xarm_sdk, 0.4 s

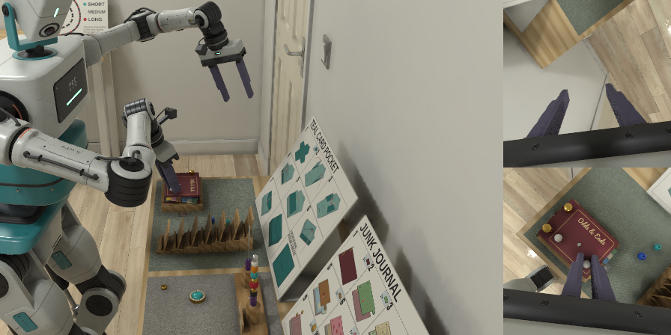R 363 79 64, 24 24 -94, 71 -70 0, 14. L 511 364 229, 33 9 -94, -91 27 -30, 70. Base. Camera 649 -1257 865, -5 88 -48, 100 7 2
right.set_servo_cartesian([362.6, 78.9, 64.4, 179.9, -20.2, 45.3])
right.set_gripper_position(92)
left.set_servo_cartesian([511.4, 364.2, 229.2, -162.4, 10.1, -103.5])
left.set_gripper_position(463)
base.move(0.0, 0.0, 0.0)

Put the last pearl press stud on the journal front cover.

right.set_servo_cartesian([362.6, 78.9, 62.4, 179.9, -20.1, 45.2])
right.set_gripper_position(192)
left.set_servo_cartesian([511.6, 364.4, 229.1, -162.4, 10.1, -103.5])
